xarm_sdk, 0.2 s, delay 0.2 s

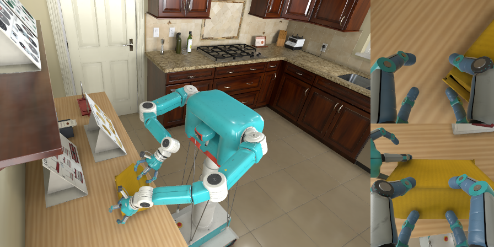R 515 22 152, 62 -15 -77, -69 -58 -44, 65, tips 0 -39 123, 39 0 123, 0 39 123, -39 0 123. L 665 92 53, 39 -50 -77, -41 -85 34, 66, tips 0 40 123, 39 0 123, 0 -39 123, -40 0 123. Base. Camera 878 791 1029, -51 -66 -55, -82 56 9
right.set_servo_cartesian([514.6, 22.3, 152.2, -150.0, -27.9, -64.9])
right.set_gripper_position(441)
right.move_thumb(0.0, -39.4, 123.1)
right.move_index(39.5, 0.0, 123.0)
right.move_middle(0.0, 39.5, 123.3)
right.move_ring(-38.9, 0.0, 123.0)
left.set_servo_cartesian([664.6, 91.5, 53.3, 156.1, -32.5, -12.3])
left.set_gripper_position(445)
left.move_thumb(0.0, 40.0, 123.0)
left.move_index(39.2, 0.0, 123.1)
left.move_middle(0.0, -39.4, 123.1)
left.move_ring(-39.8, 0.0, 123.5)
base.move(0.0, 0.0, 0.0)

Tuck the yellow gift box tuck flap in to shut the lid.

right.set_servo_cartesian([530.9, 18.0, 127.4, -152.7, -26.2, -63.6])
right.set_gripper_position(446)
right.move_thumb(0.0, -39.8, 123.8)
right.move_index(40.1, 0.0, 123.5)
right.move_middle(0.0, 39.8, 123.4)
right.move_ring(-41.7, 0.0, 123.8)
left.set_servo_cartesian([662.9, 91.8, 49.8, 156.4, -32.4, -12.5])
left.set_gripper_position(443)
left.move_thumb(0.0, 39.9, 123.1)
left.move_index(39.5, 0.0, 123.2)
left.move_middle(0.0, -39.3, 123.4)
left.move_ring(-39.7, 0.0, 122.5)
